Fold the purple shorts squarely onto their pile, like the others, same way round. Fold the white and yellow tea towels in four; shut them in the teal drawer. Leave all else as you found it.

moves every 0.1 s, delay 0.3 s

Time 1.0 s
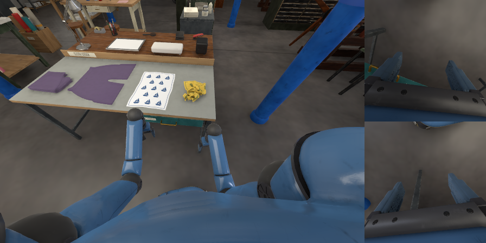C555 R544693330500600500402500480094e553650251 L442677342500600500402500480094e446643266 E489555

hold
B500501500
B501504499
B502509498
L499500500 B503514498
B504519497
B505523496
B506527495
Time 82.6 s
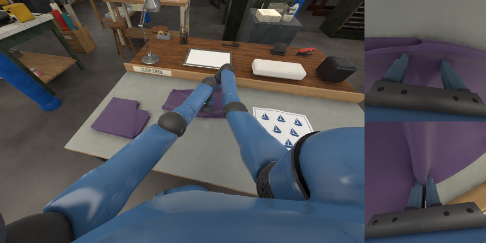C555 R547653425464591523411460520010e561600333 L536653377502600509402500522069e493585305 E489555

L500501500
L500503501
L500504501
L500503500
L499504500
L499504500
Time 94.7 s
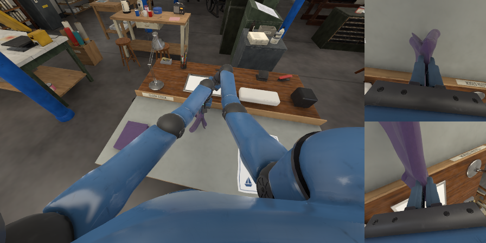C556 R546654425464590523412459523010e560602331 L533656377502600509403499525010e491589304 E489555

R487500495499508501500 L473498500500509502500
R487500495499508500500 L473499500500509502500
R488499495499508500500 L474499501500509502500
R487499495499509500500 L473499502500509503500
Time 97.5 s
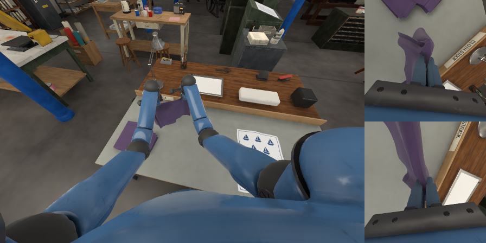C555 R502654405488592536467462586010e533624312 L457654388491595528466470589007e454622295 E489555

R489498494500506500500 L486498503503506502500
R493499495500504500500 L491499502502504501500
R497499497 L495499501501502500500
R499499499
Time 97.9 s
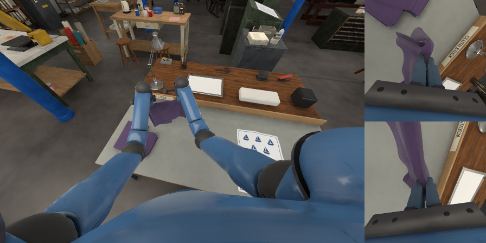C555 R496654402491593537477462590010e529624310 L448654390492594534476465591007e449624294 E489555

L500499500
hold
hold
R500499499
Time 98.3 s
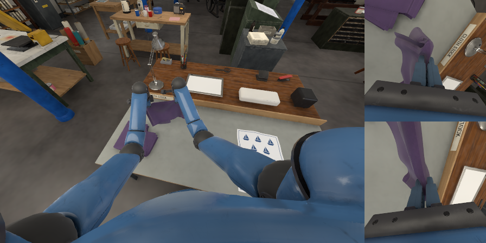C555 R493653401492593537482462591010e528624309 L445654391493593537481463591007e448624293 E489555

hold
B500502499
B500507497
B500514494
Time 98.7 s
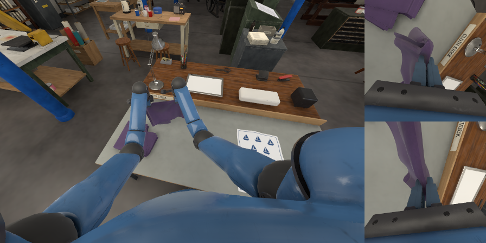C556 R493653401492593537482462591010e528624309 L445654391493593537481463591007e448624293 E489555

R498499499500501500500 B500521490
B501527487
B501534485
B501539483
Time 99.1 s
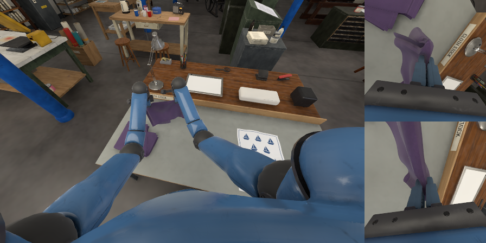C556 R492654401492593537482462591010e526624309 L444654391493593537481463591007e446624293 E489555

B501544480
B502549477
B502553475
B502556473
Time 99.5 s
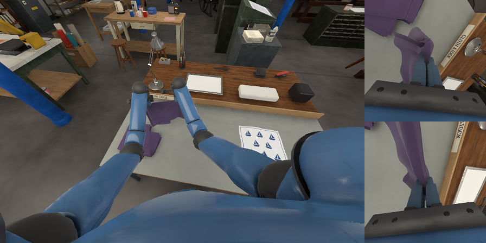C556 R493654401492593537482462591010e527624309 L445654391493593537481463591007e448624293 E489555

B502559472
B502561472
B502562472
B502563471
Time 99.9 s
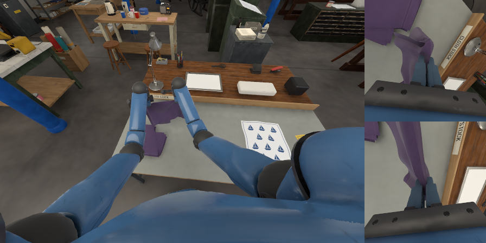C555 R493653401492593537482462591010e527624309 L444654391493593537481463591007e447624293 E489555

B502563470
B502563470
B502561471
B502559473
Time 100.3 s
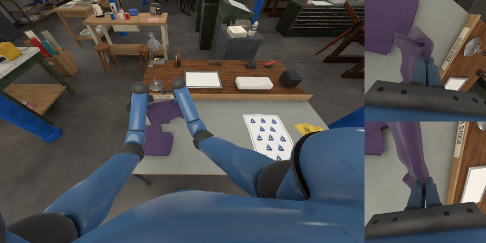C555 R493653401492593537482462591010e528624310 L445654391493593537481463591007e448624294 E489555

B502555475
B502552476
B501548478
B501543480
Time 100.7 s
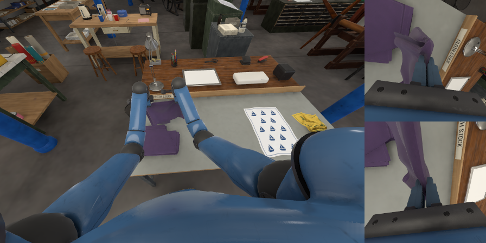C555 R493653401492593537482462591010e526624309 L445654391493593537481463591007e446624294 E489555

B501537482
B501532485
B500526488
B500519491
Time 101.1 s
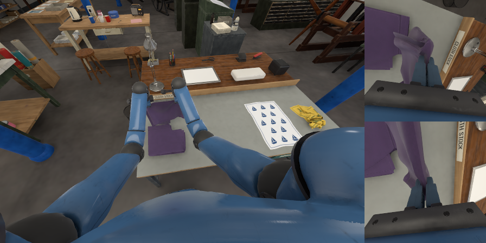C555 R493654401493593537482462591010e527624309 L445654391493593537481463591007e447624293 E489555

B500513494
hold
hold
hold
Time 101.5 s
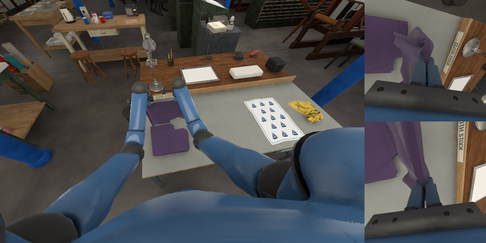C555 R493653401493593537482462591010e529624309 L445654391493593537481463591007e449624293 E489555

hold
hold
hold
hold
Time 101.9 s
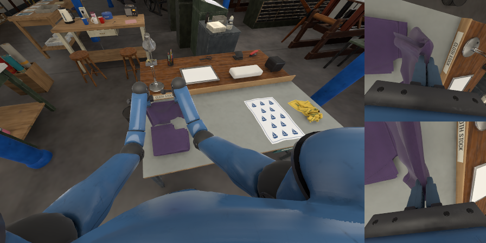C555 R493654401492593537482462591010e528624309 L445654391493593537481463591007e448624293 E489555

hold
hold
hold
hold
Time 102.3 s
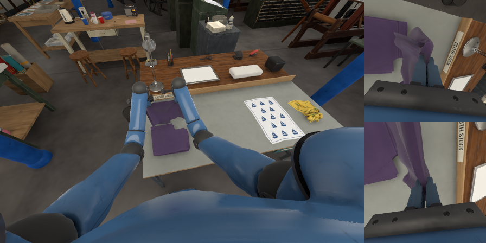C556 R493654401492593537482462591010e528624309 L445654391493593537481463591007e448624293 E489555

hold
hold
R499499501 L499499501
R499499503 L499499503
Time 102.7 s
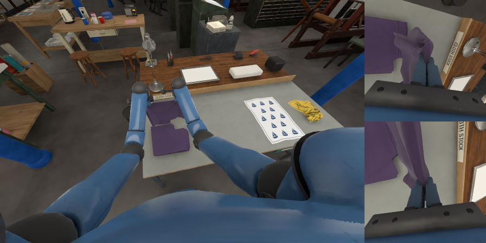C556 R493654401492593537482462591010e527624309 L445654391493593537481463591007e448624293 E489555

R498500506501500500500 L498500506501500501500
R498500509502500500500 L497500509502500501500
R497501512502500501500 L496500512502500500500
R496502514503499501500 L495502514502500500500
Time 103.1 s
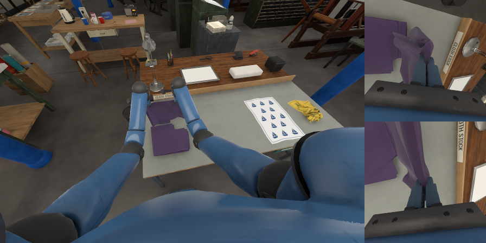C555 R493654402493593537482462591010e528624310 L445654392493593537481463591007e448624294 E489555

R495503515503499500500 L495504514503500501500
R496504514503500500500 L495504513503500501500
R496505512503500501500 L496504512503500501500
R497505512503500501500 L497505512503500501500
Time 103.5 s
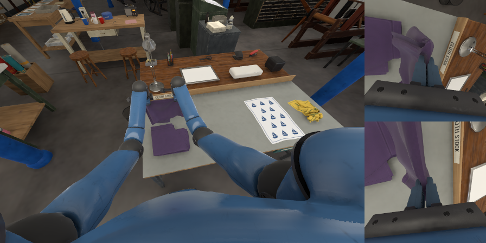C555 R491654406492592539482460590010e527621312 L443654396492592539481460590007e447621297 E489555

R498506512503500500500 L497507512503500501500
R498509512503500500500 L497509512503500501500
R497511511 L498511511
R498512510502500501500 L498512509502500500500
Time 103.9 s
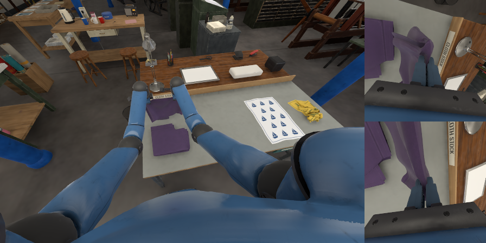C556 R489657413491590543482456588010e526618315 L441657403491590543482456588007e447619299 E489555

R499513506502500501500 L498512506503500500500
R500513502502500501500 L500513502
R501513499501500500500 L501514499
R501514498 L501515497500500501500
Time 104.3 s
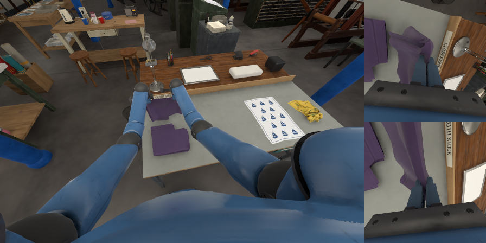C556 R488662418491588546482453587010e525615317 L440663408491588546482453587007e446616301 E489555

R500515497 L500515496499500501500
R501515496499500500500 L500515496499500500500
R501514495498500500500 L501514495499500500500
R501513494498500499500 L501513493498500500500
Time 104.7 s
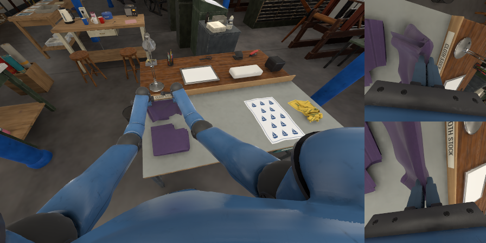C555 R488668419490588547482452586010e525615317 L440668409491588547482452586007e446616301 E489555

R502511490497500499500 L502511490497500499500
R503509486497500499500 L503508486496500499500
R504506484496500499500 L503505484496500499500
R504502483496500499500 L504502484496500499500
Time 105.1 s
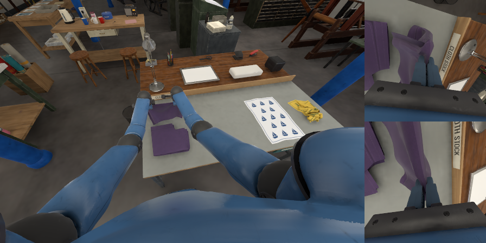C556 R488676417491589545482454587010e525615317 L440676406490589545482454587007e447617300 E489555

R504500483496500500500 L504500484496500500500
R503501483496500499500 L503501483496500500500
R504501483496500499500 L503501483496500499500
R503500483496500499500 L503501483496501499500
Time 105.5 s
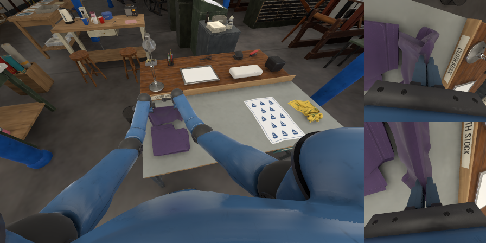C555 R490679410492591540482460590010e526620314 L442679400492592539481460590007e447620297 E489555

R503500483496500499500 L503500483497501500500
R503500484 L503500483497500500500
R503501486498500500500 L503500486
R503500489 L503500489498500500500
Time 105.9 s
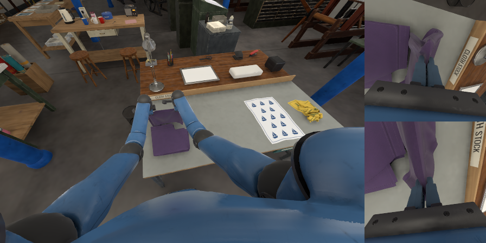C556 R491679403493594534481465592010e527624309 L443679393493594534481465592007e447625293 E489555

R502499493499500500500 L502500493
R501500496 L501500496
hold
hold
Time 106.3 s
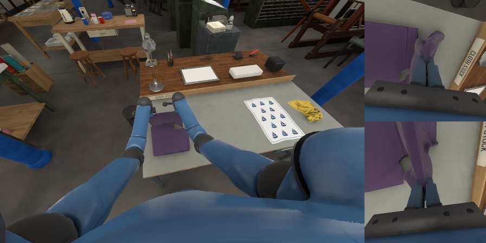C555 R493680397493595531481468593010e529628306 L444680387493595531481468593007e448628289 E489555

hold
hold
hold
R501498500 L501498500
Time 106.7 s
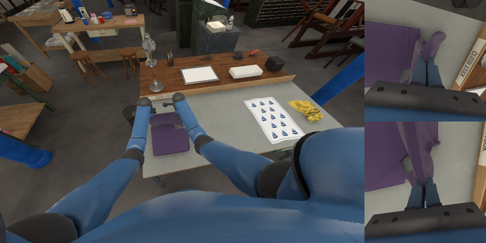C556 R493680396493595530481469593010e529628305 L445680386493595530481469593007e448629288 E489555

hold
hold
hold
L500500499500500499500
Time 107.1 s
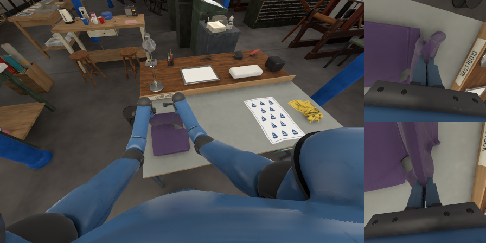C555 R493680396493595530481469593010e529628305 L445680386493595530481469593007e448629288 E489555

hold
L500499499
hold
hold
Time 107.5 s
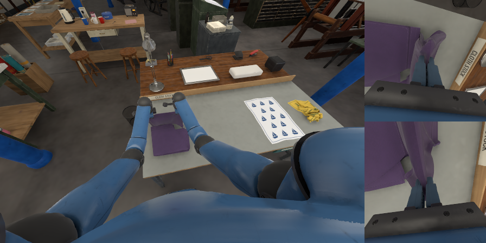C555 R493680396493595530481469593010e529628305 L445680386494595530480469593007e448629288 E489555

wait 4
R500500500 L500500501
R500501502 L500501502
R500502504 L499502504
R500504506500500499500 L499504505
R500506507 L499507506
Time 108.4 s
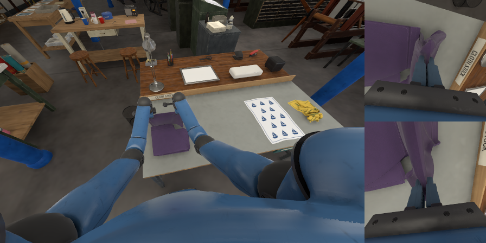C555 R493680396493595530481469593010e529628305 L445680386494595530480469593007e448629289 E489555

R500508505 L500509505
R500511502 L500511502
R500512499 L500512499
R501509497 L501509497
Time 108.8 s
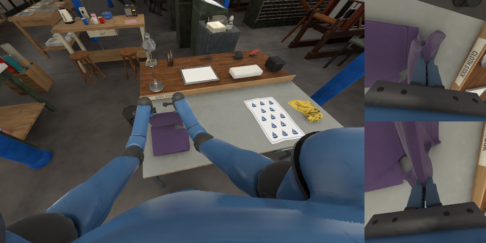C555 R493682398494595530481469593010e528626308 L444682388494595530480469593007e447627291 E489555

R501506495 L501505495
R502502493501500500500 L502503492501500500500
R502501489 L502501489
R503501486502500501500 L503500487502500501500
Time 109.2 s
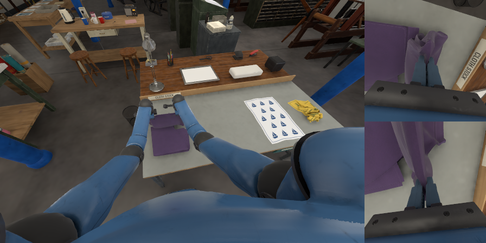C556 R493687399494595530481469593010e528626308 L444687389494595530480469593007e447626291 E489555

R503500485 L503500485
R503500485501500500500 L503501484501500500500
R503501486501500500500 L503501486501500500500
R503501487502500500500 L503501487502500501500
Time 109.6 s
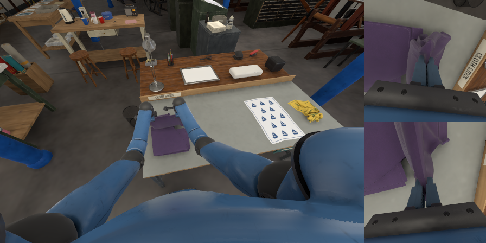C556 R494688395494595532481467593010e530630303 L446688385494594532480467592007e448631286 E489555

R503501488503500500500 L502501488502500501500
R503501488503500500500 L502501487502500500500
R503500487503500501500 L502500487503500500500
R503500487503500501500 L503500488503500501500
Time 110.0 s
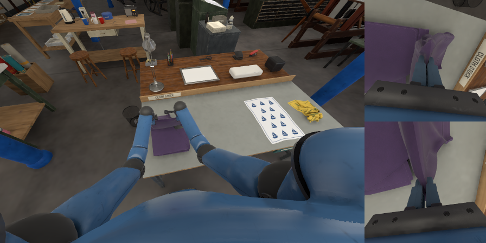C555 R495689389493594534481465592010e532636296 L447689379493594534481465592007e448636278 E489555

R502501488502500501500 L503501488503500501500
R502501488502500500500 L503501488503500501500
R503501488503500500500 L502501488503501501500
R503501489503500501500 L502501488503501501500
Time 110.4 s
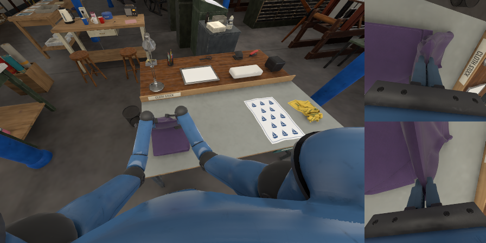C555 R496689383492592538481461590010e535640288 L448689373493592538481461590007e449640271 E489555

R503501489503500501500 L502501488503500501500
R502502488503500500500 L502502489
R502503489503500500500 L502503489503500500500
R502504489503500501500 L502504489504500500500
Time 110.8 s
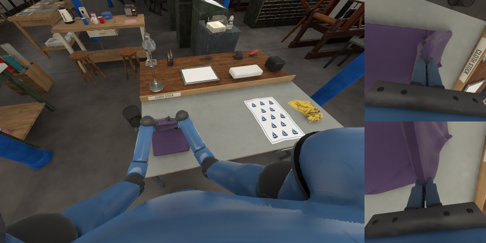C556 R497690378492590542482457589010e538643282 L449690368492590542482457588007e449643263 E489555

R502505489503500501500 L502505489503500501500
R503505490503500501500 L503505490503500501500
R503505490503500501500 L503506490503500501500
R502506490503500500500 L502507490503500501500
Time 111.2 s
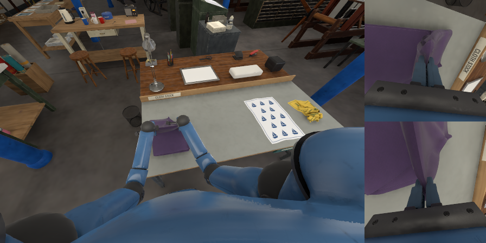C555 R498691373491588546482453586010e540646275 L450692363491588546482453586007e449646256 E489555

R502507490503500500500 L502506490503500501500
R502506491503500501500 L501505491503500501500
R501504493 L501505493
R501503495501500500500 L501503496501500500500
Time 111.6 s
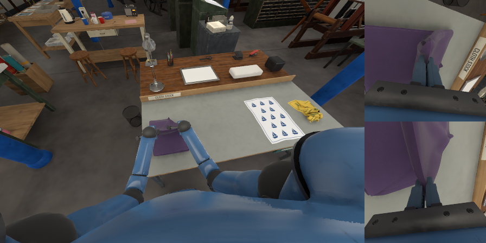C555 R499694369490586550482449584010e543647269 L451694359490586550482449584007e449647250 E489555

R501502498501500500500 L501502498501500500500
hold
L500500499
hold
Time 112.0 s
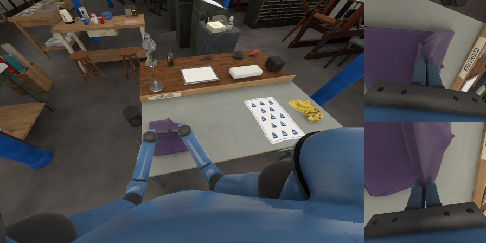C555 R500696366489585552483447583010e545648265 L451697356489584553483446583007e449648246 E489555

hold
hold
R500500498501500500500 L500500499
R500501498 L500500498501500500500
R501502496502500500500 L501502496502500500500
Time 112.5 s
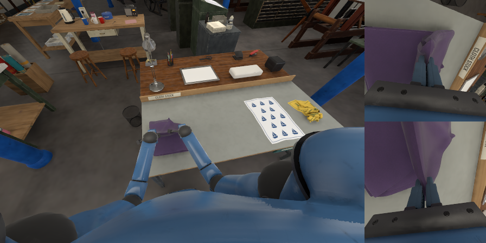C555 R500697366489584553483446582010e545648265 L452697356489584553483446582007e449648245 E489555

R501503494502500501500 L501503494503500501500
R502505492503500501500 L502505493503500501500
R502506491504500501500 L502506491504500501500
R502507491505500501500 L502507491504500501500
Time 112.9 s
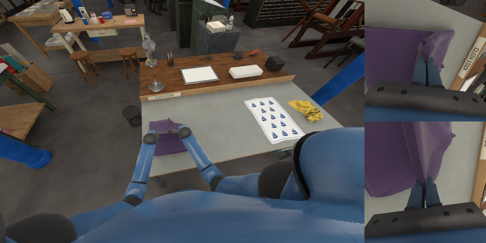C556 R500698365489583554483445582010e546649263 L452698355489583554482445582007e449649243 E489555

R502507491504500501500 L502507490504500501500
R502507491504500501500 L501507491504500501500
R501507491504500501500 L501508491504500501500
R501508491504499501500 L502508491505500501500
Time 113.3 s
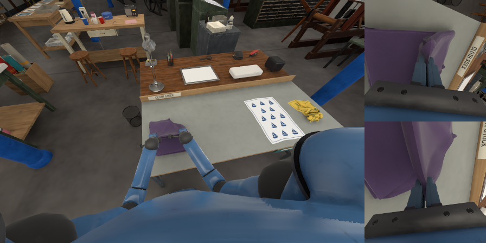C555 R501701361488580559484439578010e549649258 L453701351488580559483440578007e448649238 E489555

R502508491504499501500 L502508491504500501500
R502507491505500501500 L502507492504500501500
R502508491505501501500 L502507491504500501500
R502508492504500501500 L501508491504500501500
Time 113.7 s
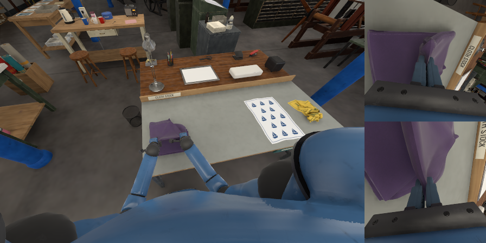C555 R502705357486576564484435574010e552650253 L453705347487575564484434574007e447650232 E489555

R502508492504500501500 L501508492504500501500
R502508492504500501500 L502508492504500501500
R502508491504500501500 L502508491504500501500
R502508491504500501500 L501508491504500501500
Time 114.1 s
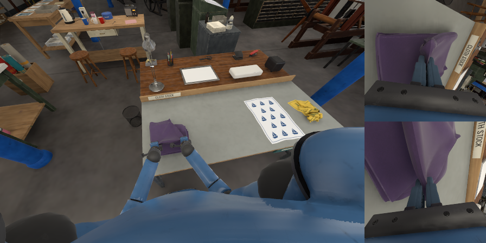C555 R502708354486572568485430570010e555650249 L454708344486572568485431570007e446650227 E489555

R502508492504500500500 L502508492505500501500
R502508492504500500500 L502508492504500501500
R502508492504500501500 L501508492504500501500
R502507493503500501500 L501507493
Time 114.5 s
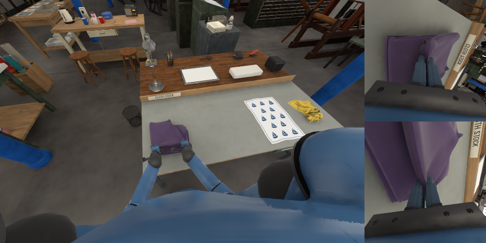C555 R503712350485567573486426566010e557649246 L455711340485567572486426566007e445649223 E489555

R501505494502500501500 L502505495502500500500
R501504496 L501503496502500500500
R500502498501500500500 L500502497
hold
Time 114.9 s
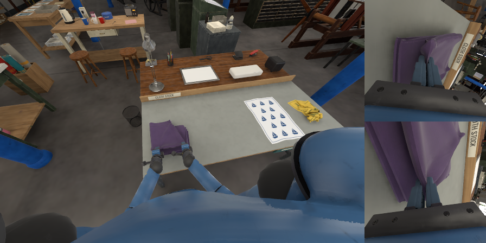C555 R504715347484563576487422561010e559649244 L455715337484563576487422562007e444649221 E489555

hold
hold
hold
hold
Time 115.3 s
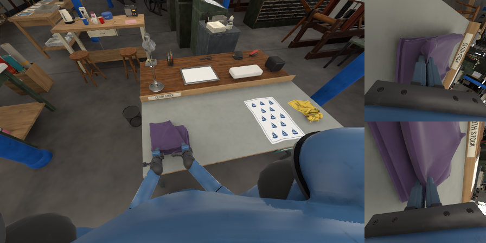C555 R504716346484561577487421560010e559649243 L456716336484562577487421560007e444649220 E489555

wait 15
R501500499
R502501497 L501501497
R503501495499500500500 L502501495499500500500
R503501494498500500500 L503502494
R503501494498500499500 L503501494499500500500
R503501494 L502502494498500500500
R503502494499500500500 L502501495
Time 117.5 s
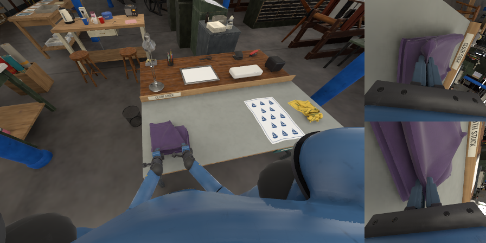C555 R504717346484562577487421560010e560649243 L456717335484562577487422561007e444649220 E489555

L502501497
hold
hold
hold
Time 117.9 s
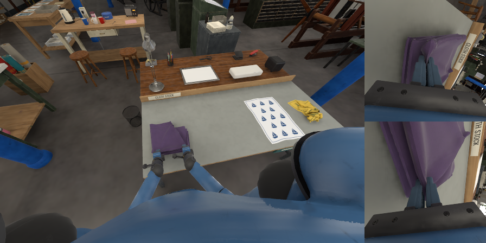C555 R506718343484564575487423562010e561649241 L457718333484564575487423563007e443649219 E489555

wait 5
R500499499
R500499499500500500504
hold
R500499500499500500510 L500499500500500500505
hold
R500498500 L500499500499500500512
R500498500 L500498500
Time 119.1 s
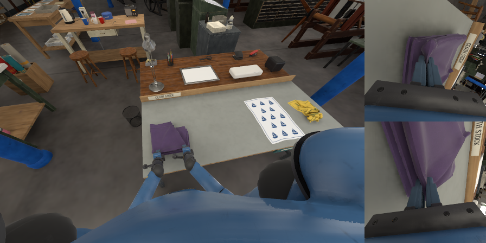C555 R506718343484564575487423563011e561649241 L457718333484564575487423563007e443649219 E489555

R500498500500500500505 L500498500500499500504
L500499500
R500499500 L500499500500500500503
R500499500 L500498500
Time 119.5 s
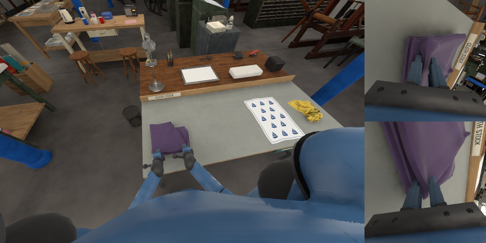C555 R506717343484565575487424563020e561649241 L457717333484564575487424563019e443649219 E489555

R500498500500500500505
L500499500
R500499500 L500499500500500500504
hold
